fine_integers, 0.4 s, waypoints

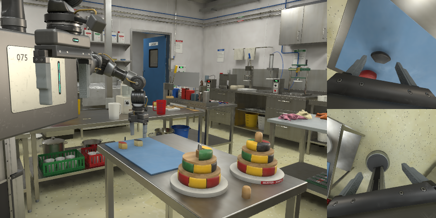R 346 -172 382, 0 0 -100, 0 -100 0, 110. L 148 700 74, 0 0 -100, 94 -35 0, 81. Base. Camera 680 -618 439, -28 95 -15, 96 29 2
34640,-17155,38244,-31395,-1,-25,11000,14831,70007,7368,25781,17899,25,8121,0,0,0

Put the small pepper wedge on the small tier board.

34674,-17135,38233,-31396,-1,-23,11000,14695,70102,4030,25780,17902,22,8121,0,2,-1
